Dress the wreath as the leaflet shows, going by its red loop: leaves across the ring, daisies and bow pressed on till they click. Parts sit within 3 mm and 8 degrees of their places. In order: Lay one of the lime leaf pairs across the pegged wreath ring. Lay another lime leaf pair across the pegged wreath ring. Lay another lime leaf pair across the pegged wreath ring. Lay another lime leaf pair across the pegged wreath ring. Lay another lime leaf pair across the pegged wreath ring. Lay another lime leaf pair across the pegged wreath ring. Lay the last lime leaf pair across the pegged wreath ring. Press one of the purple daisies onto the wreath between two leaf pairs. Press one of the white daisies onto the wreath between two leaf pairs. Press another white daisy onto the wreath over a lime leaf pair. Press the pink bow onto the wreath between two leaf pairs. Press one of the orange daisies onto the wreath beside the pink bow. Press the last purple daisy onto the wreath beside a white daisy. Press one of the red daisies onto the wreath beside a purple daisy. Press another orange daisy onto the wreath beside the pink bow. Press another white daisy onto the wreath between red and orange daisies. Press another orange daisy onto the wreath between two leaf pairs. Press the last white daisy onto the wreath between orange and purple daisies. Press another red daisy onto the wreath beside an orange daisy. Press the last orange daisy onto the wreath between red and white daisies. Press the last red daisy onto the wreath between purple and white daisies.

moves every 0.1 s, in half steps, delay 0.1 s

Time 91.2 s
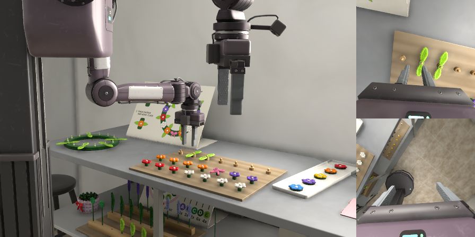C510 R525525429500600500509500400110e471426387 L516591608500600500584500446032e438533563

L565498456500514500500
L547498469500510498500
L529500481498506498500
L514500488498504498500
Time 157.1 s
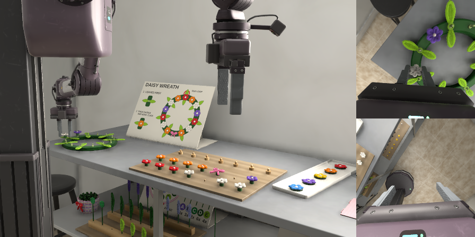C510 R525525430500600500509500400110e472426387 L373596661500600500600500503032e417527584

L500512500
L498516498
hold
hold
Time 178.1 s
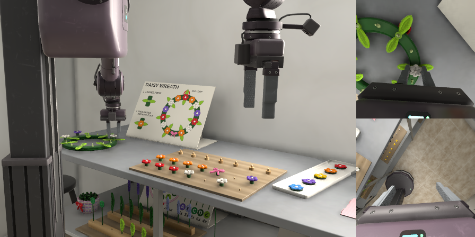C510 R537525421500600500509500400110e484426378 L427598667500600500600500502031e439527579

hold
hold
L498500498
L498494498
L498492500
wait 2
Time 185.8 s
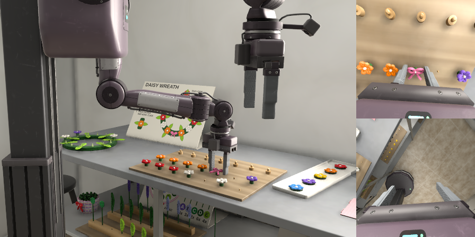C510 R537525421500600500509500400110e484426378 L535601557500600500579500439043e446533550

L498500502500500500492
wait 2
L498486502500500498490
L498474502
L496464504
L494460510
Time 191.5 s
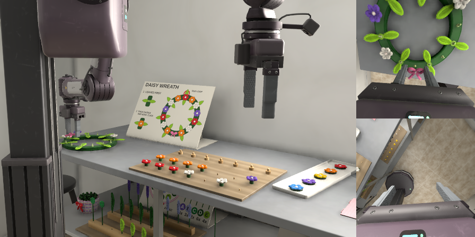C510 R537525421500600500509500400110e484426378 L387591643500600500585500447043e432530568

L494512494498502500500
L494516494500504500500
L494518498
L496516498
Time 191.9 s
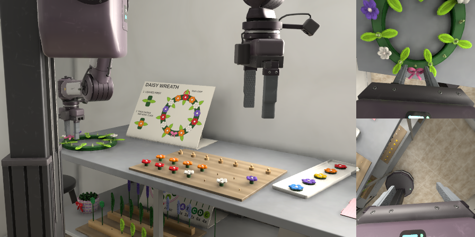C510 R537525421500600500509500400110e484426378 L386594642500600500584500446043e431530567

L498512500
L500512500
L498514498
L498510498
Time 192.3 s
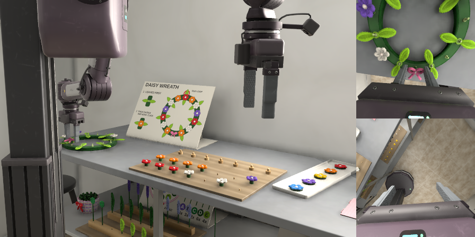C510 R537525421500600500509500400110e484426378 L386597642500600500584500446043e429530567

hold
L498500500
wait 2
L498504500
L498508500
L498508500
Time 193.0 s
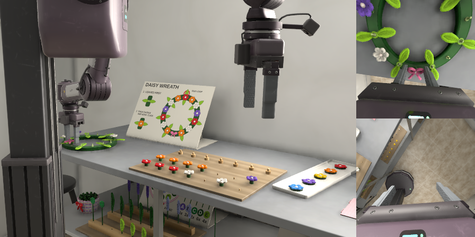C510 R537525421500600500509500400110e484426378 L386598642500600500584500446043e429529566

hold
hold
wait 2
L500500500
L500496500498500500500
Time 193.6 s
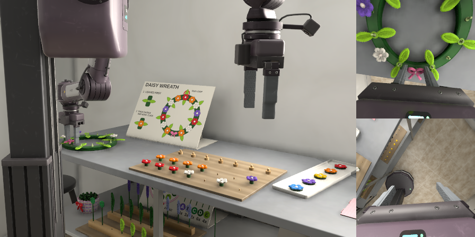C510 R537525421500600500509500400110e484426378 L386598642500600501584501446043e429530566

L498494500
hold
hold
hold
hold
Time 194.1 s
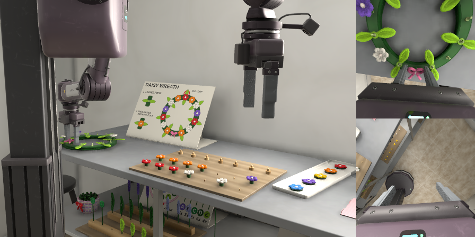C510 R537525421500600500509500400110e484426378 L386597642500600500584500446043e429529566

L500502500
L500506500
L498506498
L498504498500500498515
L498504498500500498509
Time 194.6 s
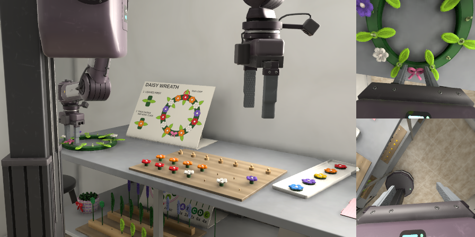C510 R537525421500600500509500400110e484426378 L386598642499600500584501446043e429529566

hold
hold
hold
hold
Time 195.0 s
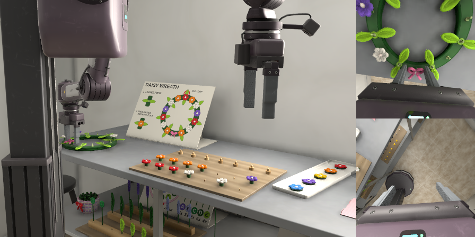C510 R537525421500600500509500400110e484426378 L386599642500600500584500446052e429529566

L500498500
L500484500
L500470500
L502466500
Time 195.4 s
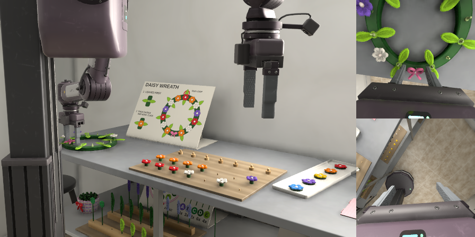C510 R537525421500600500509500400110e484426378 L386596642500600500584500446052e430530567

L508472500498500500497
L526484505498498500500
L546492511500496500500
L574496514500494500500
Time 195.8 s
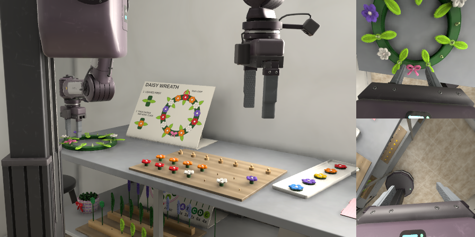C510 R537525421500600500509500400110e484426378 L389591643500600500584500446052e433530567

L596500517500494500500
L603500519500492500500
L606500517500492500500
L606500515500492498500
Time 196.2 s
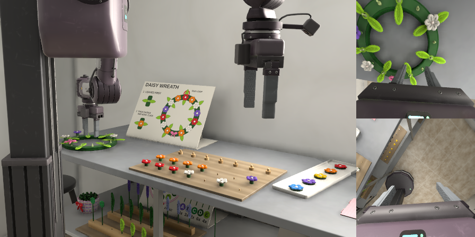C510 R537525421500600500509500400110e484426378 L409591646499600500587500451049e439532563

L604500513500492498500
L604500513500492500500
L606500509500492500500
L606500503500492498500
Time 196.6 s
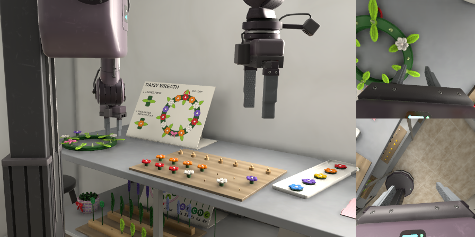C510 R537525421500600500509500400110e484426378 L432591649499600500590500456049e443532561

L606498499500492498500
L606498493500494498500
L604500487500494500500
L603500479500492500500
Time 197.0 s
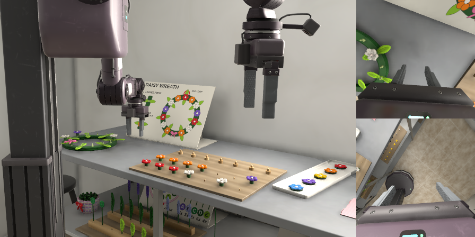C510 R537525421500600500509500400110e484426378 L456591649500600500592500462049e445532560

L599498469500492498500
L595498457500492498500
L592500447500492498500
L584500437500492500500
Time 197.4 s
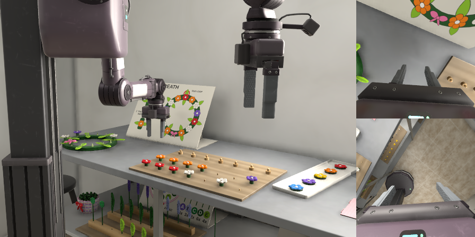C510 R537525421500600500509500400110e484426378 L481591640500600500595500468049e447532556

L576498428500492500500
L567500418500492498500
L557500412500492498500
L547500405500492500500
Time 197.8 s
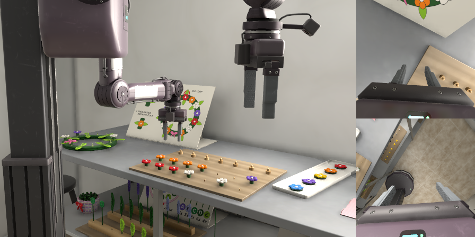C510 R537525421500600500509500400110e484426378 L496591626500600500596500473049e445533552

L539498401500492500500
L533498399500492498500
L527500397498494498500
L521500395498494500500
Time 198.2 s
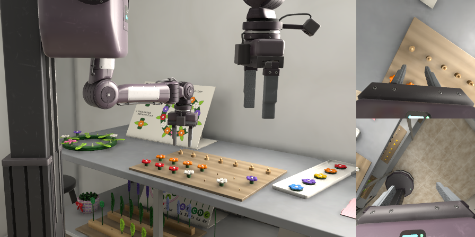C510 R537525421500600500509500400110e484426378 L505591604500600501598500480049e436532545

L515500398498492500500
L509500414500492500500
L506500432
L503500456498498500500
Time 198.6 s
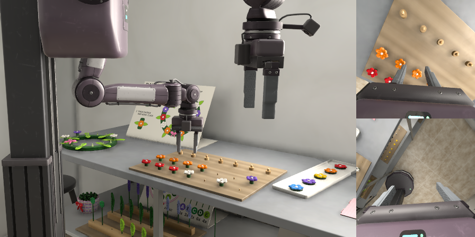C510 R537525421500600500509500400110e484426378 L509591580500600501599500485049e426530545

L501500474
L498500488
hold
hold
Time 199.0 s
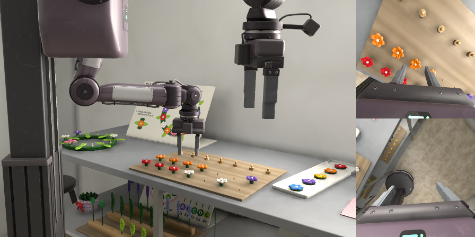C510 R537525421500600500509500400110e484426378 L510591575500600500599500486049e425530545

hold
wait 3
L500498504
hold
L498500502
